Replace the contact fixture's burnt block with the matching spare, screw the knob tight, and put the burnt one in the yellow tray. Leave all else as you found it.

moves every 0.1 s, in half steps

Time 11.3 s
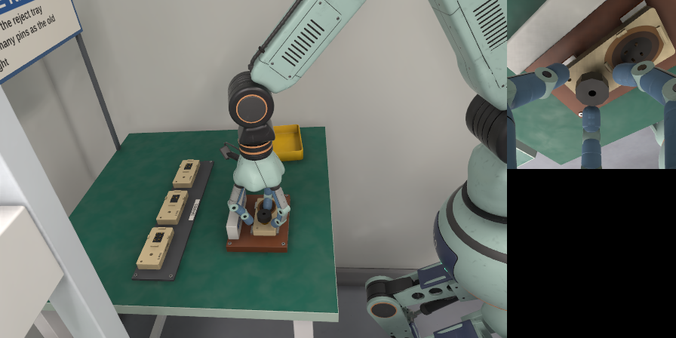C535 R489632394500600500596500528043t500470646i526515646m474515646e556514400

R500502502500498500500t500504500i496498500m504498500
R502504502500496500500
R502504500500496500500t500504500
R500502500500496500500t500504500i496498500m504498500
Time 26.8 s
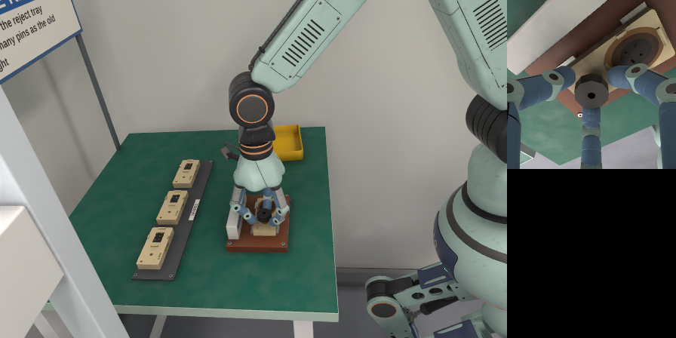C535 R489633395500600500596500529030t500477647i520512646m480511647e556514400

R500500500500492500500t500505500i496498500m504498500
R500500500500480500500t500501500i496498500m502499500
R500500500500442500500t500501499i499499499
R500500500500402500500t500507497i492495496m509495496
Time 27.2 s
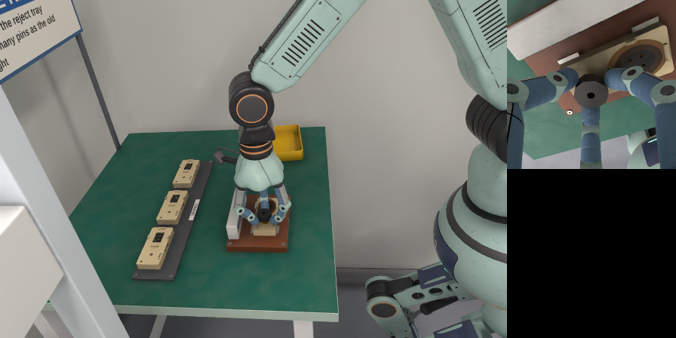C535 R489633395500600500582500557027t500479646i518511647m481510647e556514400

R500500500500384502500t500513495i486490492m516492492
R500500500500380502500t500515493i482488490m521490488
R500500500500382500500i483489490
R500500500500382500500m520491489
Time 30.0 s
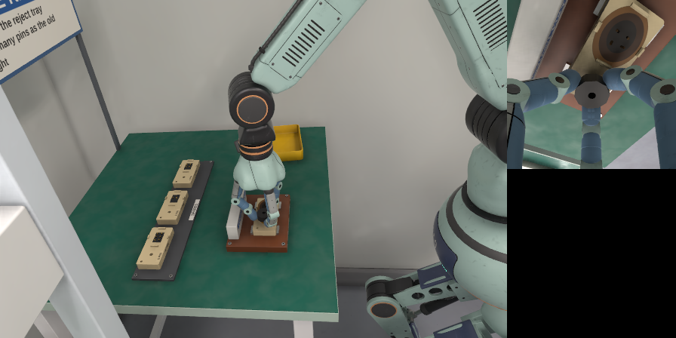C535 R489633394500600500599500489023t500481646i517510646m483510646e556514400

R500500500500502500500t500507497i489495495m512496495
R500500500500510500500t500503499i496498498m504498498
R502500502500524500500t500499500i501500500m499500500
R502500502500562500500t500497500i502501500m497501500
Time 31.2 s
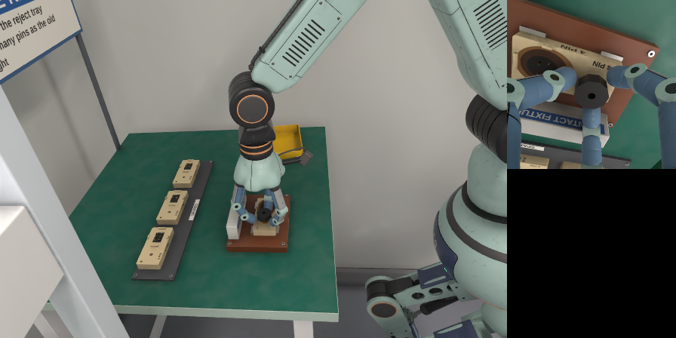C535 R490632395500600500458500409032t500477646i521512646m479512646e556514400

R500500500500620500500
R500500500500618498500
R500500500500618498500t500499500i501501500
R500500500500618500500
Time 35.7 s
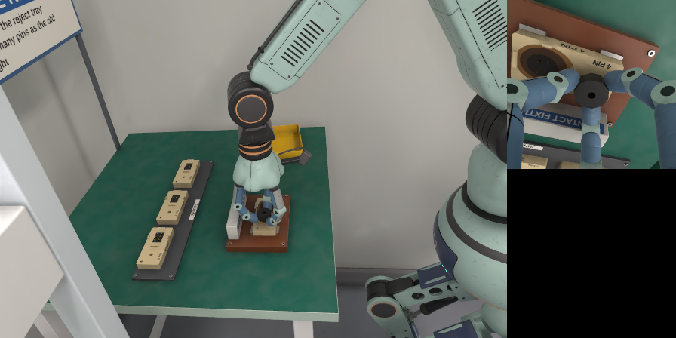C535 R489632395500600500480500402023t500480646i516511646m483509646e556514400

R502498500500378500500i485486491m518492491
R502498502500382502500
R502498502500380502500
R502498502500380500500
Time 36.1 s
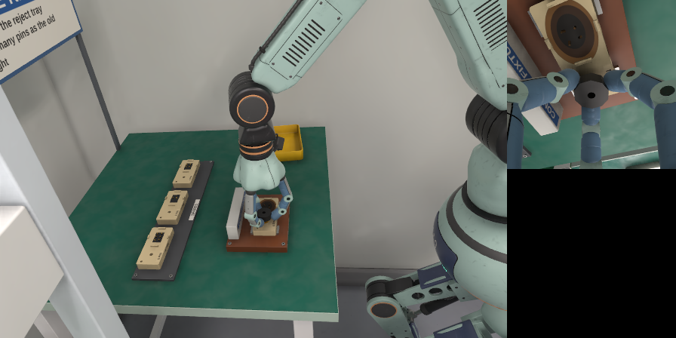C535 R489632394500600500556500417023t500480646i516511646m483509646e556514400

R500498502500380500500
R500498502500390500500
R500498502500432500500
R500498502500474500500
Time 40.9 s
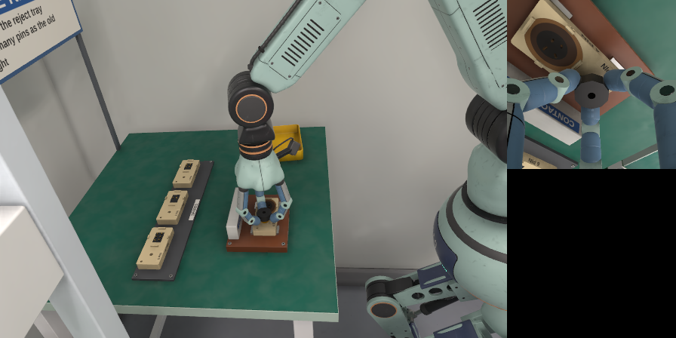C535 R489632395500600500527500404023t500480646i517511646m483509646e556514400

R500498500500382502500
R500496500500380502500
R500496500500382500500
R500498500500392500500
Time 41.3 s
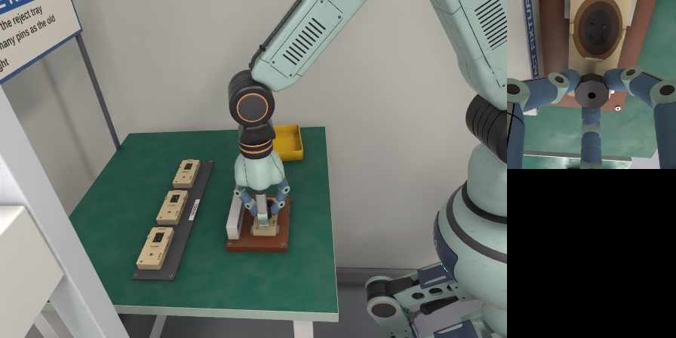C535 R490632394500600500592500460023t500480646i517510646m483509646e556513400

R500500500500432500500
R500500500500476500500
hold
hold
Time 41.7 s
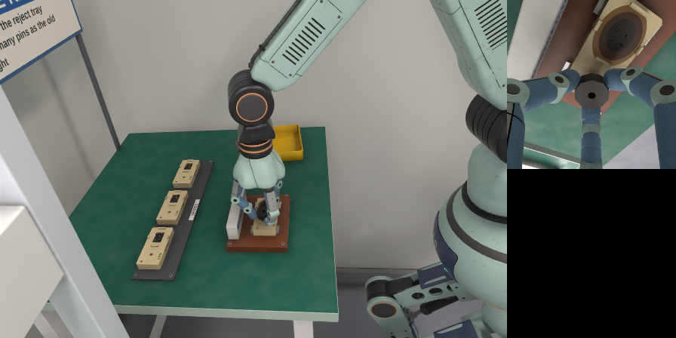C535 R490632394500600500599500490023t500480646i517510646m483509646e556513400

R500494500i483487489m519492490
R500488500
R500482500
R504478499500504500500
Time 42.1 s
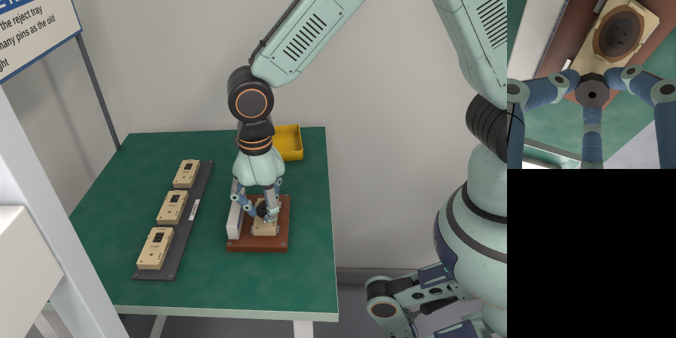C535 R489629394500600500599500490023t500480646i518510646m485510646e558513400

R520474497500520500500m516490491
R537474494500542500500
R556482492500568500500
R569494490500586498500
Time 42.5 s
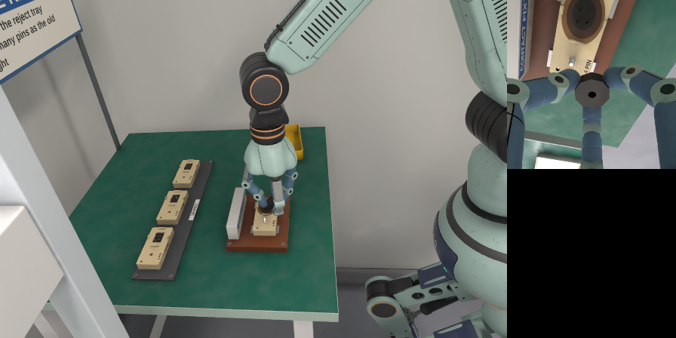C535 R497624393499600500591501460023t500480646i518509646m484510646e566509400

R569512488500594498500
R563530489500600498500
R545548492500596500500
R532560495500590498500i481489489m516490491
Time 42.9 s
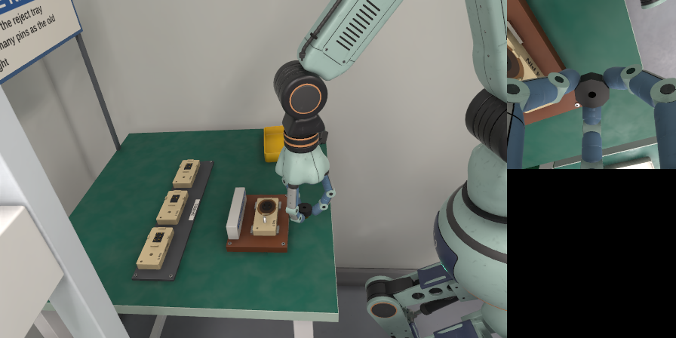C535 R510630391499600500543501410023t500480646i518509646m484510646e571506400

R516556497500568498500
R506546501500544500500
R502530502500522500500
R500514500500508500500
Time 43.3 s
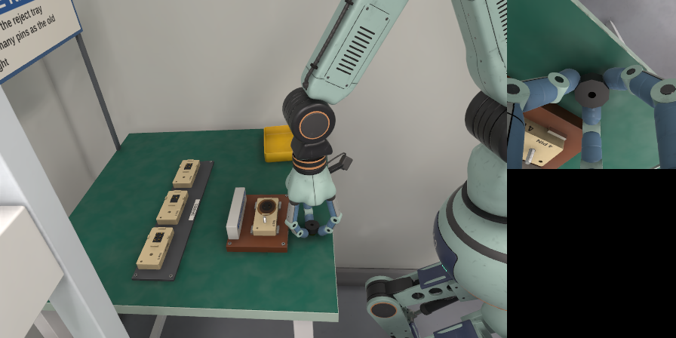C535 R512641391500600500507500400023t500480646i518510646m484509646e565509399

hold
hold
Rt500511496i486491493m512492494
Rt500504499i495497498m504497498
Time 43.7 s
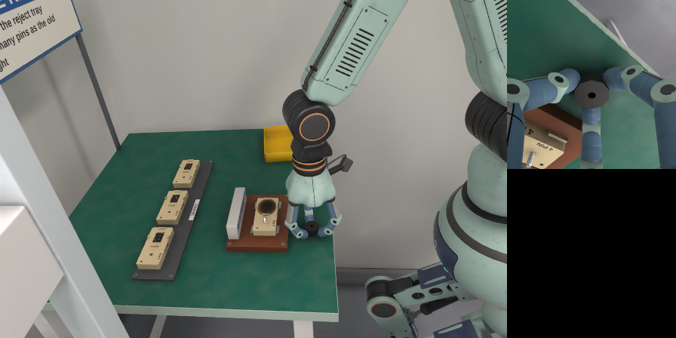C535 R512641391500600500506500400023t500480646i518510646m484509646e565509399

R500498500t500499500i501500500m499501500
Rt500497500i503502500m498502500
R498494500t500495500i504502500m496503500
R498486500t500482500i515509500m484510500
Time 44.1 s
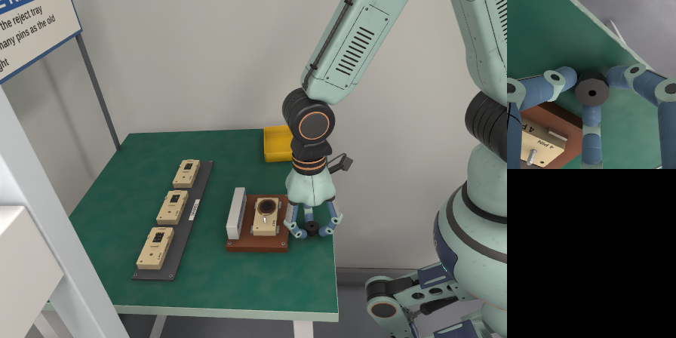C535 R512640391500600500506500400032t500475647i521512646m481511646e565509399

R500476500t500478500i519511500m479512500
R500466500500504500500i516509500m483510500
R496456501500524500500
R489452504500548500500i503502500
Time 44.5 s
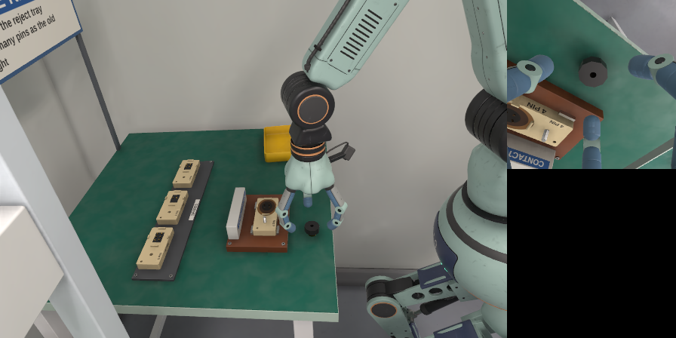C535 R512632391500600500494500400073t500455646i539522646m462522647e571507400

R475456510500572500500
R460464515500586498500
R452476518500592498500
R449488521500594500500
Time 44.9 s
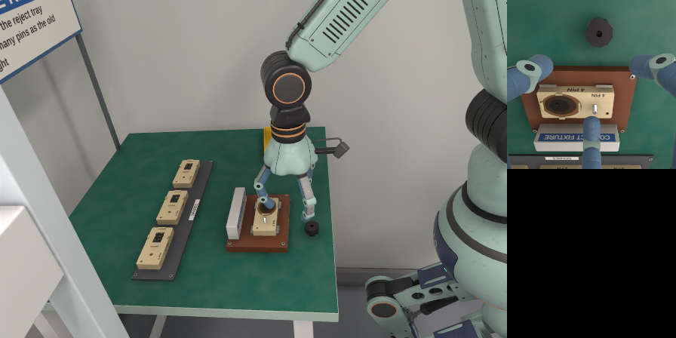C535 R504625394501600500442500419073t500455646i539522646m461523646e571507401

R447496521500596500500
R447502521500594500500
R447508521500590500500
R451512521500582500500
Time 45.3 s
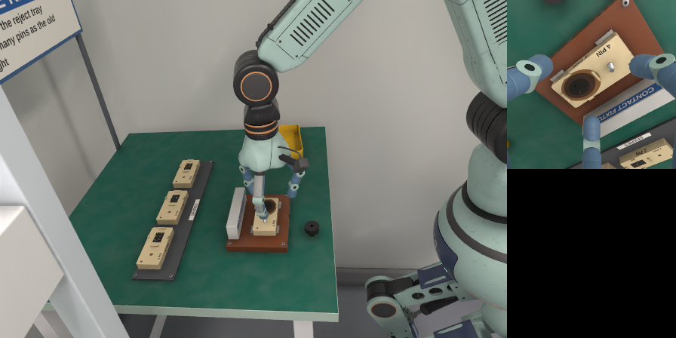C535 R492626399501600499401501483074t500455646i539522646m461523646e562510401

R462520517500562502500
R477524510500542502500
R490516504500522500500
hold
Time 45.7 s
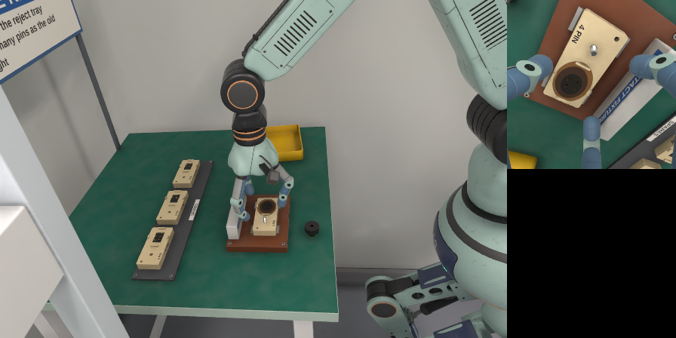C535 R487629401501600499401501510074t500455646i539522646m461523646e556514402

hold
hold
R500512500
R500524500502498502500
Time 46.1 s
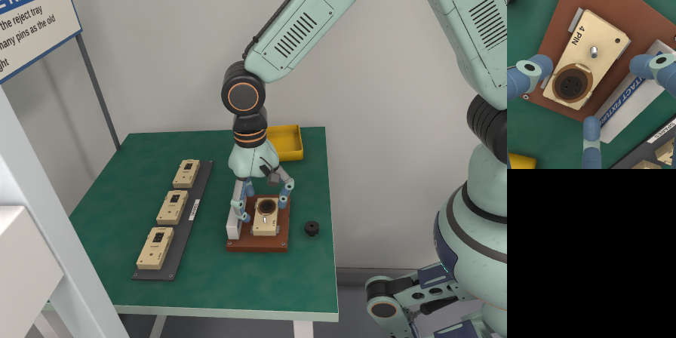C535 R487631401500600500400500510074t500455646i539522646m461523646e556514402

R500532500
R502532500
R500524500
R500516500
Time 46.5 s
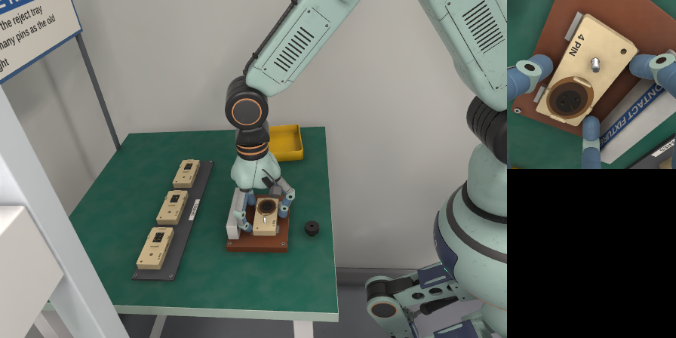C535 R487637401500600500400500509073t500455646i539522646m461522646e552516402

hold
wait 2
Rt500505500i496497500m504498500
hold
Rt500505500m505498500
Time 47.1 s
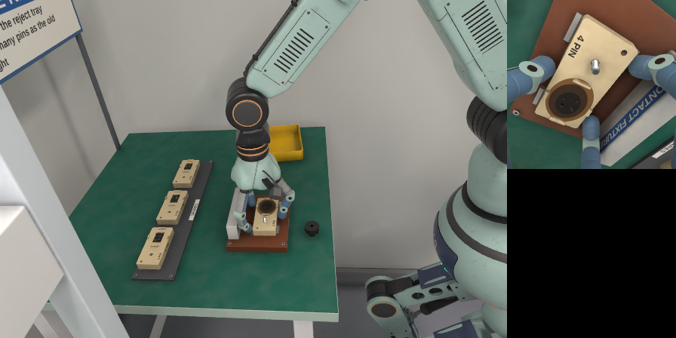C535 R487637401499600500400499509069t500458647i537522647m463521647e552516402

R500502500t500505500i496497500m505498500
Rt500499500i496497500
Rt500499500i496497500m504497500
Ri496497500m504497500
Ri496497500m504497500
Ri496497500m504497500
Rt500502499i497498499m503498499
Rt500510498i489493497m511493497
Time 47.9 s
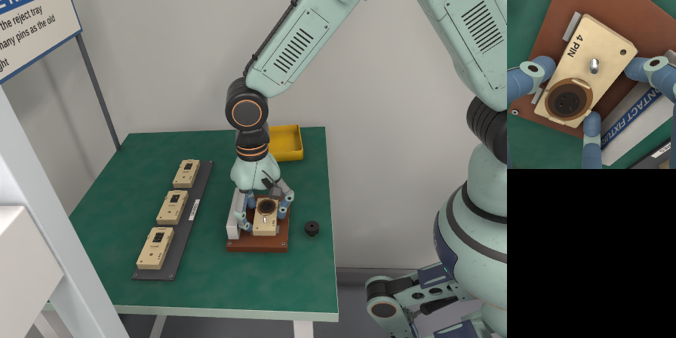C535 R487637401499600500400499509064t500457647i534520647m467520647e552516402

Rt500518496i479487493m521487492
Rt500524493i473483488m527483488
Ri479483490m521483489
Rt500526492i485485493m517484491
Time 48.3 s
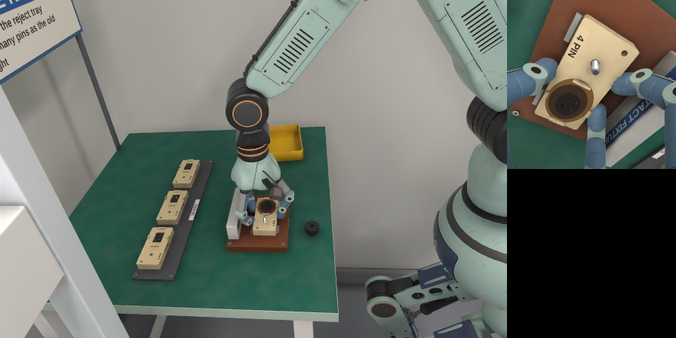C535 R487638401500600500400500509042t500460646i517516642m483516642e552516402

Rt500527492i490487495m513485493
R500496500t500526492m512484493
R500488500
R500478500i491486494m510483492
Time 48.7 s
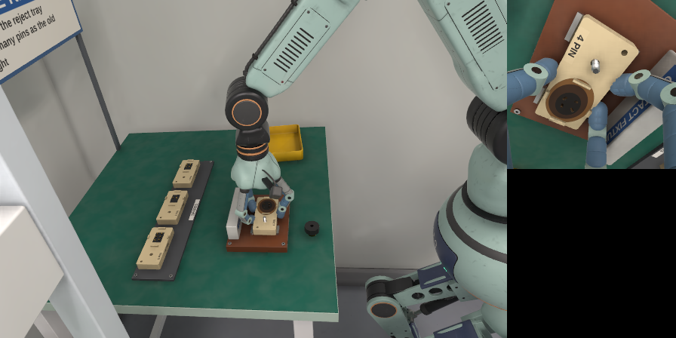C535 R487637401500600500400500509041t500461646i517517643m485516643e552516402

R500470500
R500462500i491485494m510481492
R500456500
R496454513501500506500
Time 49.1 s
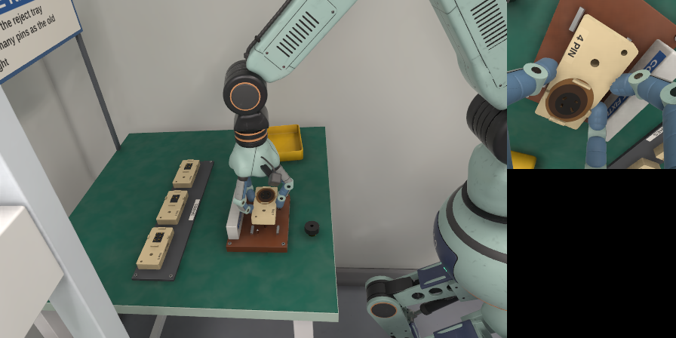C535 R487629401500600500400500509041t500460646i517516643m484516643e557513402

R491452532501500518500i492485495m509480492
R487460555504500536500
R481474576508502556500
R477488591511502553500
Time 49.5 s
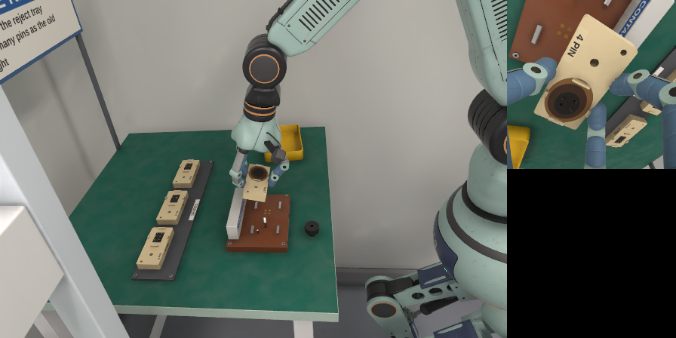C535 R484621412474597503404474509041t500460647i516516643m484515643e569508403

R473496600514502532500i493485495m509480492
R469512601512502508500
R468532595506502485500
R471542578498502464500t500527491i494485495m508479492
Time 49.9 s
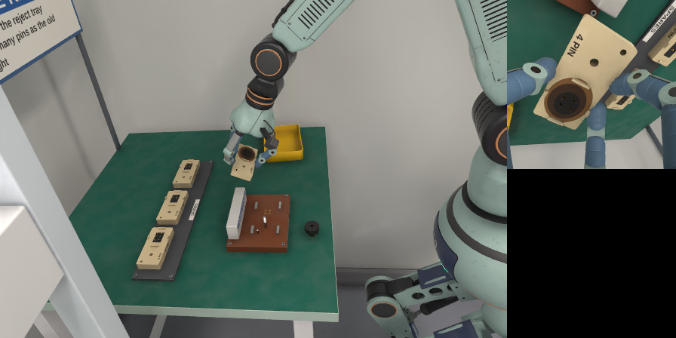C535 R477623434466593509407465508041t500460647i517516643m484515643e564510408

R476540549489500449500
R485544529485500448500i495485495
R489556520487500460500
R494560515494500475500
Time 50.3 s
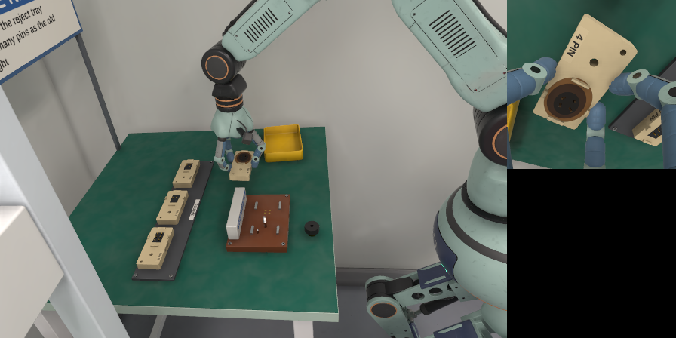C535 R474631441497600502401497510041t500460647i517516643m484515643e544524416

R497552509i496485496m507478492
R498534502500500498500
R500520500
R500508500i497486496
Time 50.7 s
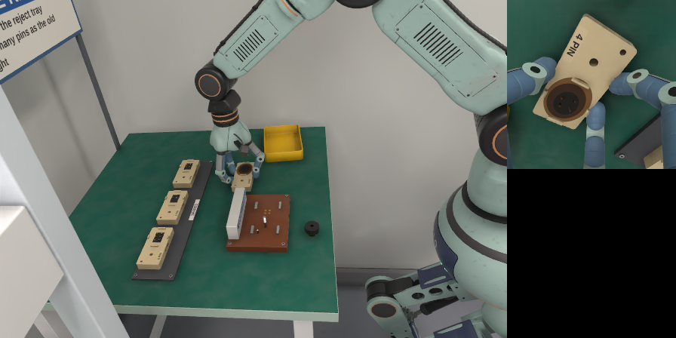C535 R474642443505600500401505510041t500459647i517515644m483515643e538530419

R502504500
Ri498486497m507478492
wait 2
Rt500515497i498495499m505490497
R500502500t500499500i499500500m501500500
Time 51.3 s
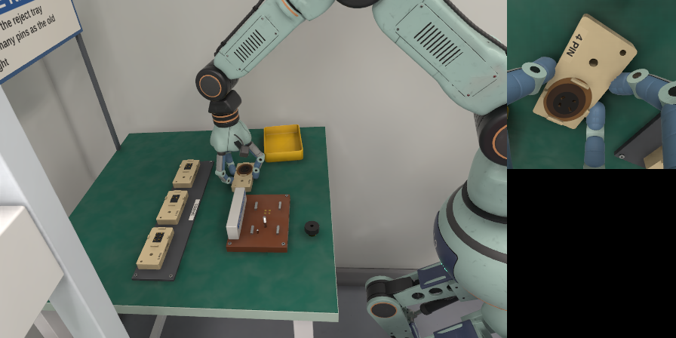C535 R474642443505600500401505510041t500459647i517515643m483515643e538530419

R500500500t500498500i502501500m498501500
R502498500t500496500i504502500m496502500
R502494500t500491500i517507502m483507502
R500488500t500491499i522508502m477509502
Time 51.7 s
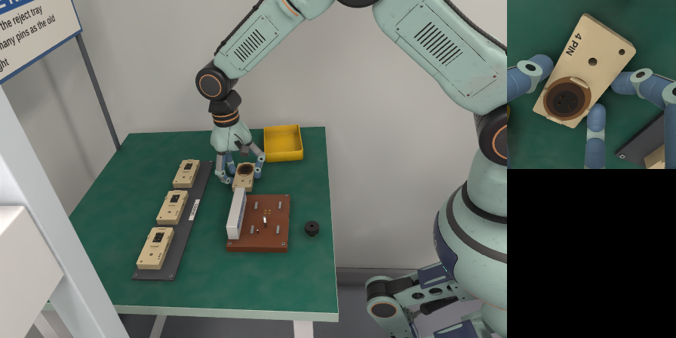C535 R474641443505600500401505510052t500454647i521518644m479517644e538529419

R500478500t500496499i517505502m482506502
R498468500t500504500m491502501
R494454501500500502500t500507500i503500501
R492444501501500506500
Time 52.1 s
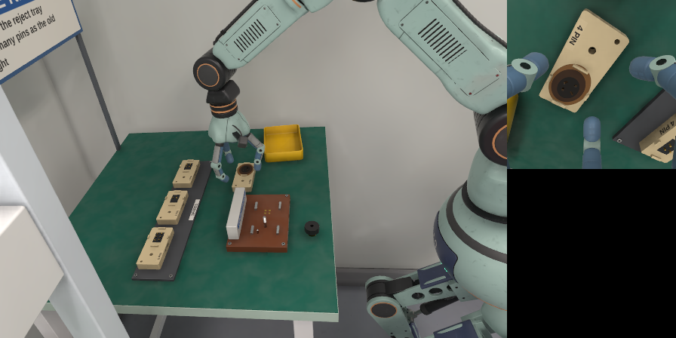C535 R473634443505600500401505510075t500452646i538523646m462523646e541527418

R488448502509500529500
R484460503517500554500
R472466503521500565500
R455468508521502563500
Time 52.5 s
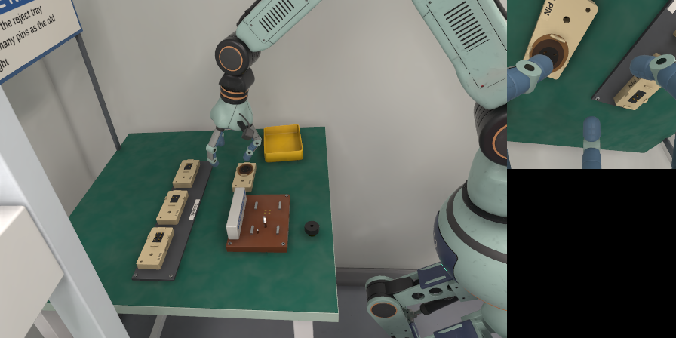C535 R468625444471595510405470508073t500455646i538523647m462523646e554516413

R425478513514500544500
R405488516
R403500517494500489500i501499500
R419508514488500468500
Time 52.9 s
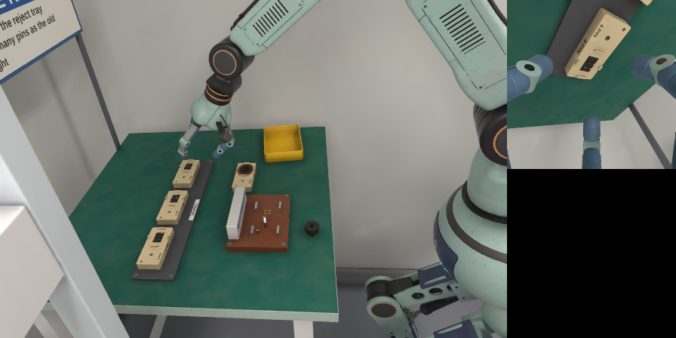C535 R452621446455588515412454506073t500455646i538523647m462522646e547521414

R437516511485498458500
R449520509484498456500
R461526509487500460500
R470530505490500465500
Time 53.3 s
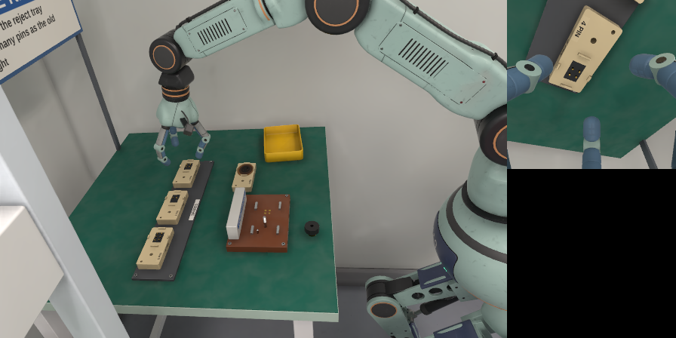C535 R440626449488599504401488510073t500455646i539522647m462522646e528543421

R482532503492500477500
R490530502496500487500
R496516501
hold
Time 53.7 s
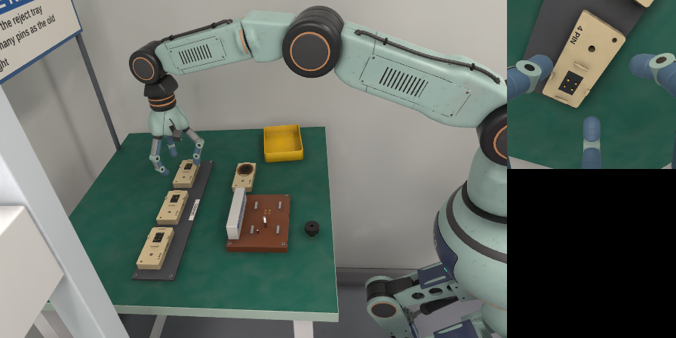C535 R437632449500600500401500510073t500455646i539522647m462522646e520559424

hold
hold
R505512503
R507524505
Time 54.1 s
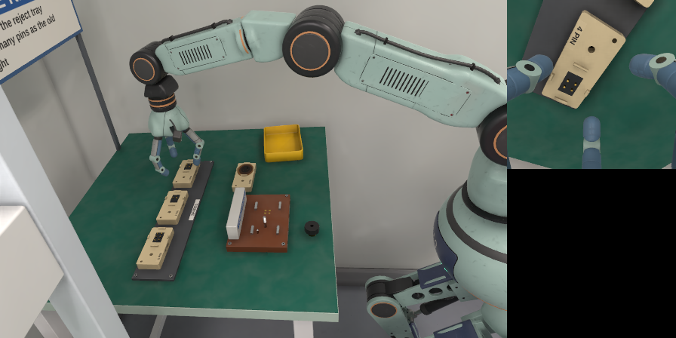C535 R438633449500600500401500510073t500455646i539522647m462522646e520558424

R505530503
R500530500
R500524500
R500516500
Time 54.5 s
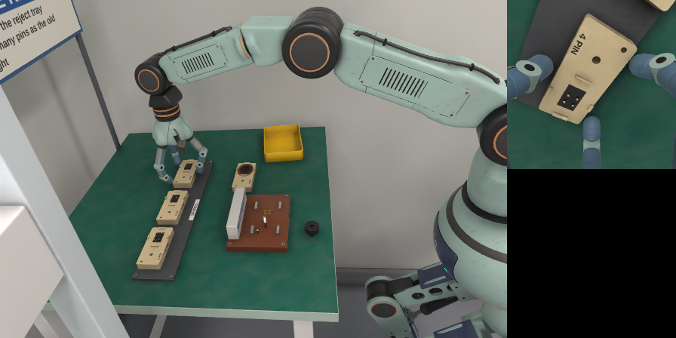C535 R438639449500600500401500510073t500455646i539522647m462522646e520559424

R500508500
hold
R500500500
hold
Rt500506500i495498500m505497500
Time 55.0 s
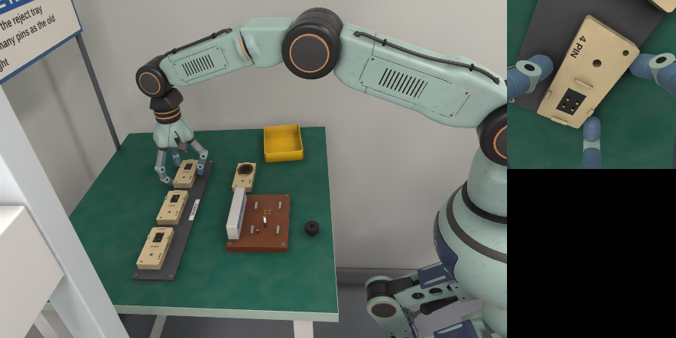C535 R438640449500600500400500510073t500455646i539522647m462522646e520559424

Rt500512500i489494500m510494500
Rt500512500
Rt500505500i496498500m503498500
Rt500507498i492494497m508494498
Rt500516495i483488493m518487493
